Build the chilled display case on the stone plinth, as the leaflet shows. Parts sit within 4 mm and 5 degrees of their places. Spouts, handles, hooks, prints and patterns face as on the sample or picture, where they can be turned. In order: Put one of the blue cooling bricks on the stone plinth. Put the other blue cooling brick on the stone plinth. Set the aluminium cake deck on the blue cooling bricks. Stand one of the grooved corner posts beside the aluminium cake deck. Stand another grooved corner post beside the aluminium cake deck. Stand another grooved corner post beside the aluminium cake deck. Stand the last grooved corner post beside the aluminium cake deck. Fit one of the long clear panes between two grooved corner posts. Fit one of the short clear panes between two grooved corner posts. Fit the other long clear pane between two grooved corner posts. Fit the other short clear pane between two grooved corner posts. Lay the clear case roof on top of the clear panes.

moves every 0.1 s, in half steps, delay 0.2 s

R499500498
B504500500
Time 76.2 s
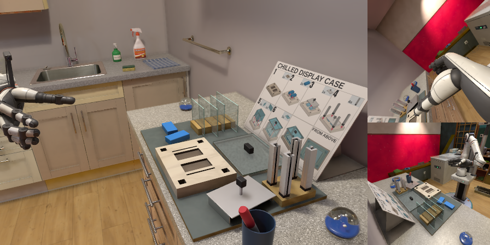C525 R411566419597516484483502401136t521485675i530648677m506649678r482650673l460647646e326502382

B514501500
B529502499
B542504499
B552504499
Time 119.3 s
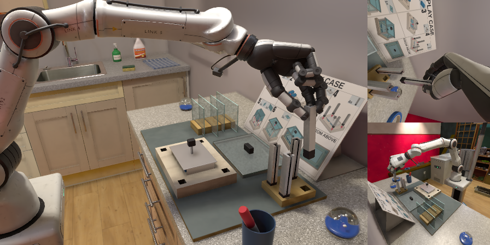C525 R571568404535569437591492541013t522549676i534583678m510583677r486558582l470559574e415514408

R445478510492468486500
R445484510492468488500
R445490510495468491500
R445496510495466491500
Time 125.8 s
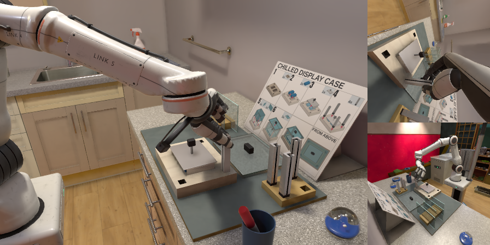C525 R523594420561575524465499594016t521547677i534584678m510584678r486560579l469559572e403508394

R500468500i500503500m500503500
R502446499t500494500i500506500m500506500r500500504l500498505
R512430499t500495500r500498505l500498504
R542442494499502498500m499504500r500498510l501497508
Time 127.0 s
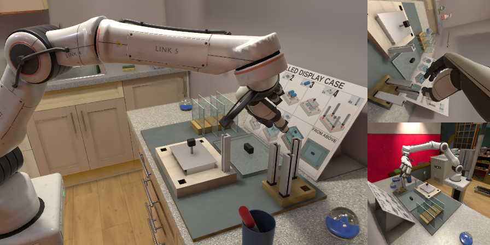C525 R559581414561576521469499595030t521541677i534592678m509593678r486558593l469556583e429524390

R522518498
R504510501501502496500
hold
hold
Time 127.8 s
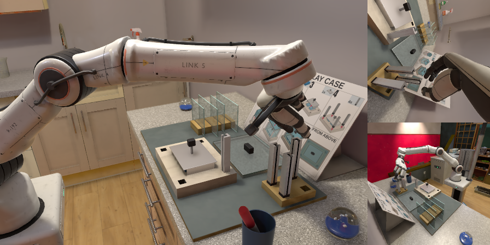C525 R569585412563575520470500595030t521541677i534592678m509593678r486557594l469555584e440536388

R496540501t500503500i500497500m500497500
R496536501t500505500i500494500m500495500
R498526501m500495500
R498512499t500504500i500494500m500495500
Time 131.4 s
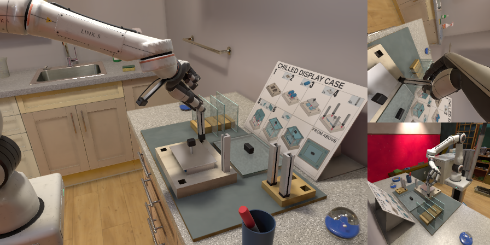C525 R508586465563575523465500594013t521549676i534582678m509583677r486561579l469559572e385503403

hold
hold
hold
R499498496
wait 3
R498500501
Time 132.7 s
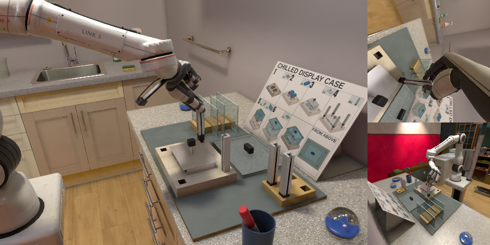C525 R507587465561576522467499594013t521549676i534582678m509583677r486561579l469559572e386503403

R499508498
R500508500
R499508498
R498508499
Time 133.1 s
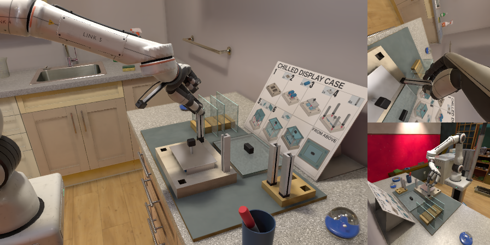C525 R507589466561576522468498595013t521549676i534582678m509583677r486561579l469559572e386503403

R498508499
R498510499
R499510498
R499508498
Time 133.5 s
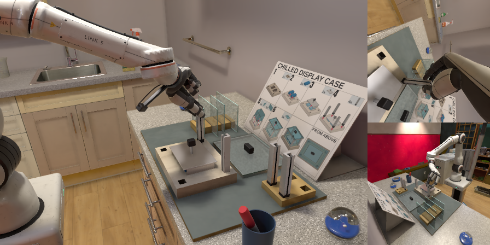C525 R507591466561576522468498595013t521549676i534582678m509583677r486561579l469559572e387504403

R498508499
R498508499
hold
hold
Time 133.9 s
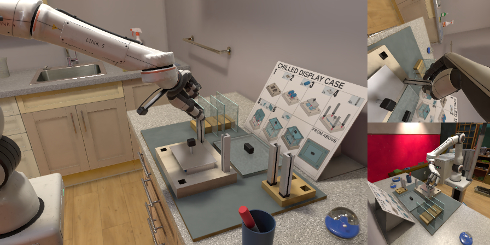C525 R507594466561576522468498595013t521549676i534582678m509583677r486561579l469559572e388504404

Rt503526491i497486495m499488495
Rt501509497i499495498m500496498
Rt500499500i500501500m500501500
R499496498t500499500i500501500m500501500
R499486498t500499500i500502500m500502500
R499470498502502499500t500499500i500502500m500502500
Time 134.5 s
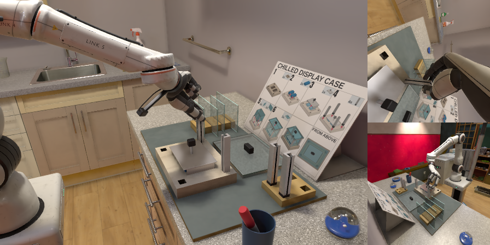C525 R507594466561576522468498595015t521547676i534583678m509584678r486561579l469559572e388504404

R501444496503504495500t500495500i500507500m500506500r500499502l500499502
R503430491503508491500t500494500i500507500m500506500
R512440476507516488500t500496500r500497509l500499506
R522464462509526489500r500498506l502496506
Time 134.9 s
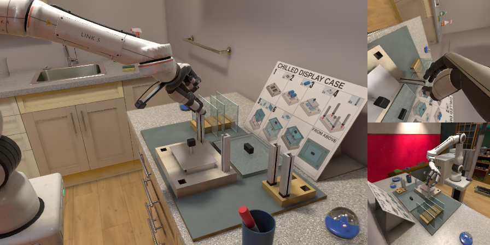C525 R508586465563574522470498595025t521543676i534589678m509589678r486560580l469558573e385503403

R531486455510534491500l501498507
R534498452510536491500r500498504l501499506
R535504450508536491500r500498504
R535506448504536493500r500499504
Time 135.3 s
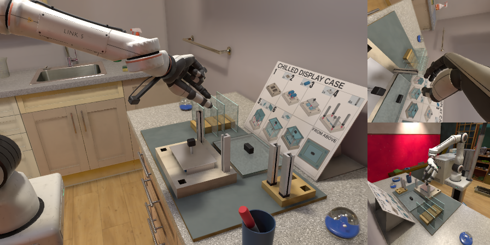C525 R514579457572568512490493599030t521540676i534592678m509592678r486558587l469555581e378502401

R537506447502538493500r500500503l501500501
R540504446502538493500r500501502
R540506446500538494500r500501502
R542504446499538496500
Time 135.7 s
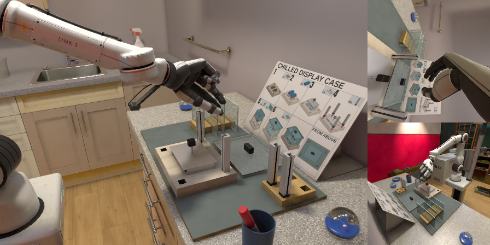C525 R523580445576564494517489598030t521540676i534592678m509592678r486556592l470555584e375502401

R542502446499538498500
R544502445498538499500
R542502446496538501500
R546498443497538503500
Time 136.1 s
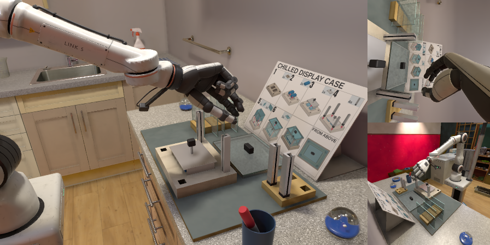C525 R533581432573563473543488589030t521540676i534592678m509592678r486557594l470555584e378502402

R546496445499538504500
R546494445499538504500
R546494445498536507500
R548494444500536508500
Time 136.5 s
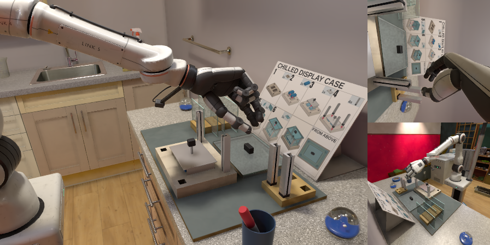C525 R542582418560565453568490573030t521540676i534592678m509592678r486557594l470555584e387503403

R548494444502536508500
R548496444503536510500
R546496445505536509500
R543498448507532508500
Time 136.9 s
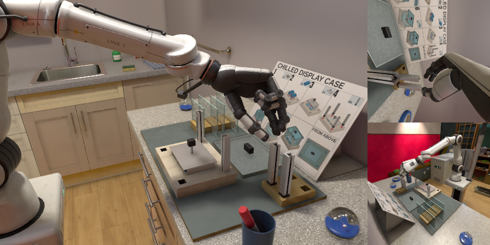C525 R552582406540570440586495552030t521540676i534592678m509592678r486557594l470555584e399507405

R527506465504520507500
R512514484501510504500
R503510495
hold
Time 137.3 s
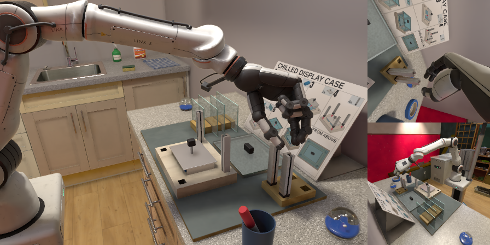C525 R559583396522575437594500533030t521540676i534592678m509592678r486557594l470555584e412512406

hold
hold
R499510502
R499524504
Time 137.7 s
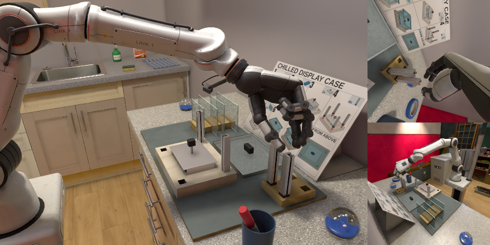C525 R559584396522574437594500533030t521540676i534592678m509592678r486557594l470555584e414513407

R499536502498500501500
R498540501t500503500i500496500m500497500
R498536501t500505500i500494500m500495500
R498528501i500494500m500495500
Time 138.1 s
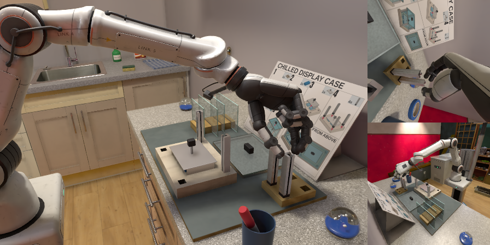C525 R559590397522574436595500533030t521541676i534592678m509592678r486557594l470555584e415513407

R498514501t500504500i500494500m500495500
Rt500504500i500494500m500495500
R498498499t500504500i500493499m500495500
Rt500501500i499497499m499499500
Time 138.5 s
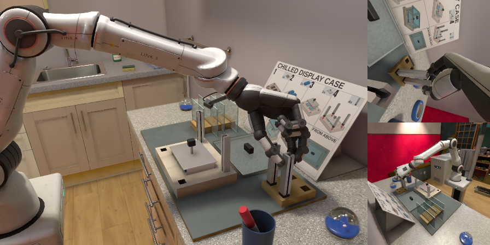C525 R559596397522574436594500533018t521546677i534584679m509585678r486557594l470555584e417514407

Rt502514496i498493497m499495497r500500498l500500499
Rt503527490i497488495m499489494r500500496l500500496
R498496499t504537485i497482493m499484492r500500496l501500496
R498486499t504535486r500500496l501501496
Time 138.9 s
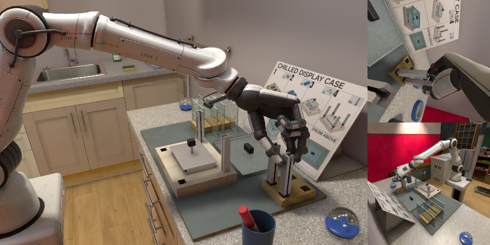C525 R559596397522574436594500533015t521547677i534582678m509583678r486557593l470555584e416514407

R498470499499500498500i496481493r500500496l501501496
R496444499501500496500r500500496
R492424502500496494500r500501496l500501497
R478416502497488488500r499501496l500501497
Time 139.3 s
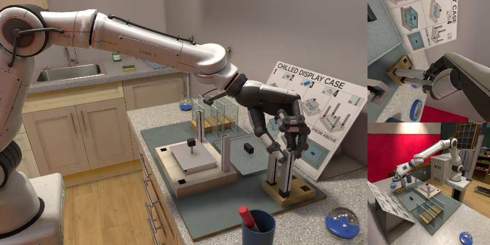C525 R559592397523574436594499533013t521549676i534582678m509583677r486557587l470556578e416514407

R463424503495480485500
R453442503493474483500r499501497l500501497
R449464505492472486500
R447482505492468488500r500502498l500501498
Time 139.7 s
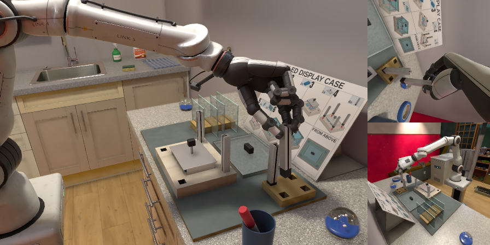C525 R555574398537569438590491543013t521549676i533583678m509583677r486557583l470558575e404508405

R445490506494468487500
R443498504495468491500
R439504506496466493500t503533487r499502499l500501500
R443504504496466493500
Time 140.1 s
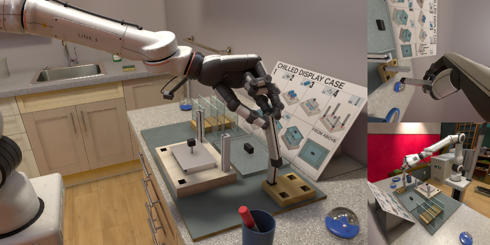C525 R544570399558561446575486564013t521549676i533583678m509583677r486559580l469559572e386503402

R442510507496466495500
R440510507497466497500
R439508506498466499500
R438506504496466501500
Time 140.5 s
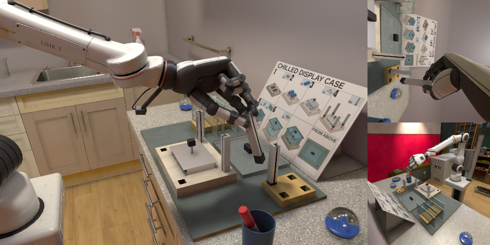C525 R534569401572556459557485580013t521549676i533582678m509583677r485561580l468560572e372502401

R443506504494466502500
R443504504495466504500
R445502504493466506500
R447500503492466509500
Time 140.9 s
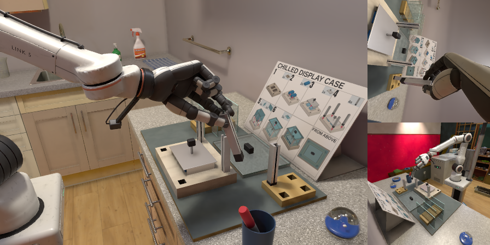C525 R519570404583553480531488594013t521549676i533582678m509583677r485561580l468560572e362503402

R451500502493466511500
R453500503491466511500
R455502503489468512500
R459504504489468512500
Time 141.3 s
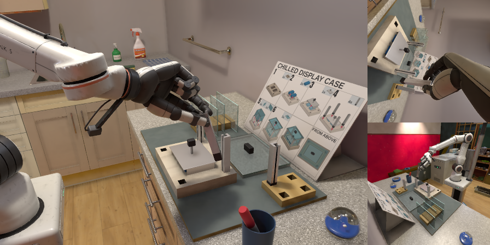C525 R507570406583556499505494600013t521549676i533582678m509583677r485561580l468560572e360503404

R461510503490468515500
R465520502491470517500
R471530502493472519500
R477544501496476520500
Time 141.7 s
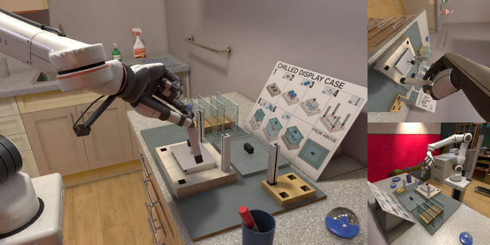C525 R497572408576563513481502598013t521549676i533582678m509583677r485561580l468560572e363503404

R487552500500482521500
R494546500502490514500
R500532500500496508500
R498516501
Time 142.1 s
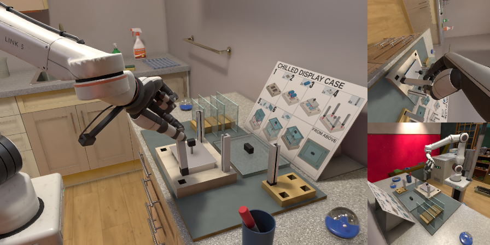C525 R492581408565573522466501594013t521549676i533582678m509583677r485561580l468560572e372502401

hold
hold
hold
R500500500500502500500
R501502502501504502500
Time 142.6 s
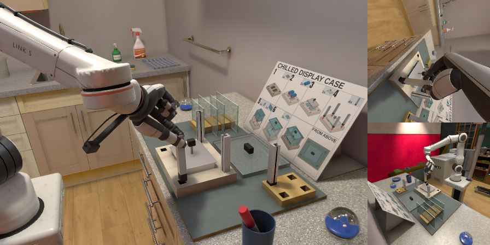C525 R491586409562575524465500594013t521549676i533582678m509583677r485561580l468560572e375502399

R499504504503506503500
R499506504
R501508502
R500510500
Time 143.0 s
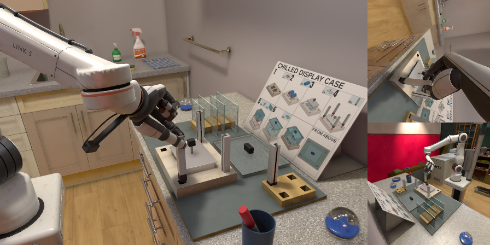C525 R492587409562575523467498594013t521549676i533582678m509583677r485561580l468560572e375502399

R498510501
R498510501
R500510500
R499510498
